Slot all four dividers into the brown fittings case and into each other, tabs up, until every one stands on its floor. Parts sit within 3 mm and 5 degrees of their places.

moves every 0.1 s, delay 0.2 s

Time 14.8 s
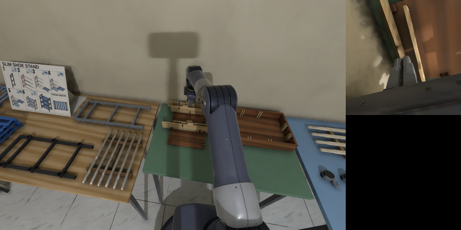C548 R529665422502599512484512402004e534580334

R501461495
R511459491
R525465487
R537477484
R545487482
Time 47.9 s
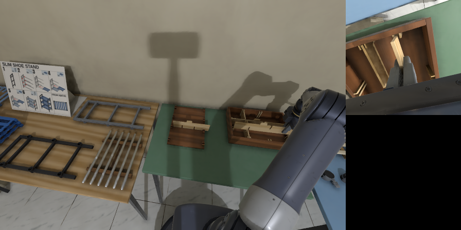C548 R644662365501600501484501401004e591567308

R499505499
R500504499
R500504499
R500504499
R499504500
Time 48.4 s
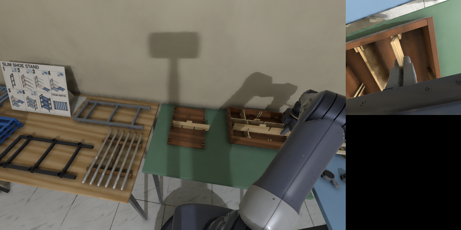C548 R644665365501600501484501401004e592568308

R499504500
R500504499
R500505499
R499505499
R499505499
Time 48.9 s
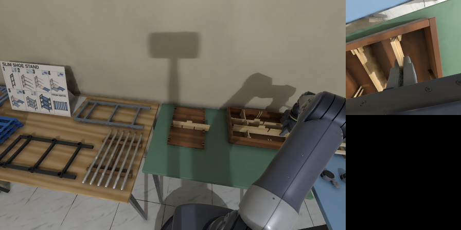C548 R644668365501600501484501401004e592569309

R499505500
R500504500
R500504499
R500504499
R499504499
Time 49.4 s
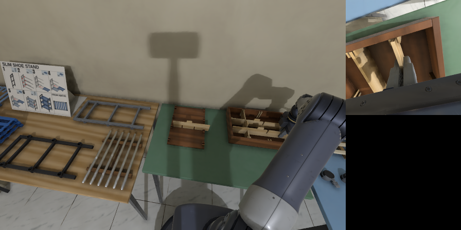C548 R644671365501600501484501401004e593571310

R499504499
R499505499
R500504500
hold
R500499499500500500500
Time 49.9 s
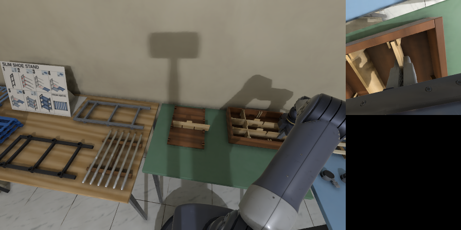C548 R644674365501600501484501401004e594572310

hold
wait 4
R499499499500500500512
hold
R500499500
hold
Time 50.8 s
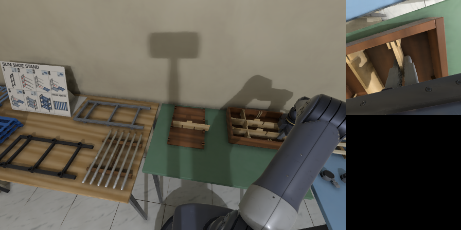C548 R644674365501600501484501401012e594572310

hold
hold
R499488499500500500512
R499475499
R497463500
R492457500
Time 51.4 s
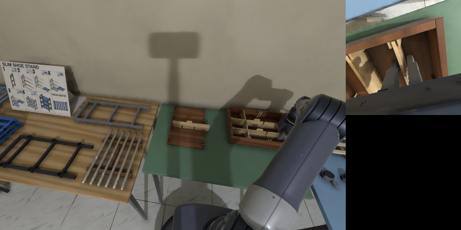C548 R644673365500600501484501401020e593571310

R478460502
R463468505
R453480507
R448489507
R447495507
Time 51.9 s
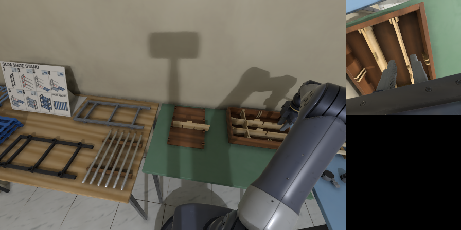C548 R635653367501600501484501401028e585559306

R447497507
R446499507499500500500
R447499508
R448499507
R447500507
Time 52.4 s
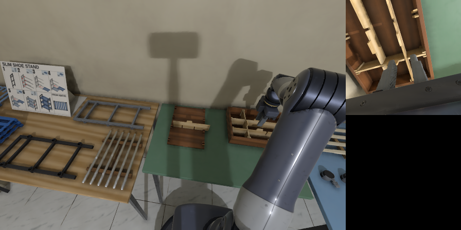C548 R606650371501600500484500401028e570550305

R447500508
R447500508
R448499507
R448499507
R448499507
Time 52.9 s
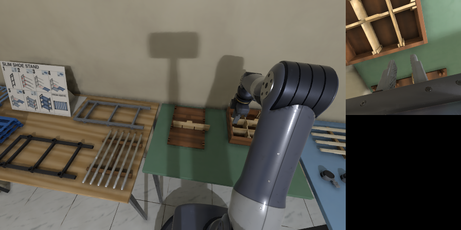C548 R576650376501600500484500401028e556547306

R447500508
R448500508
R450501507500500500500
R452503507
R456506506
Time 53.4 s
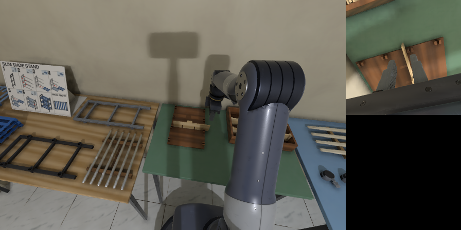C548 R547650381501600500484500401028e544547309

R465509505
R474511503
R485512501
R492510500
R498506500
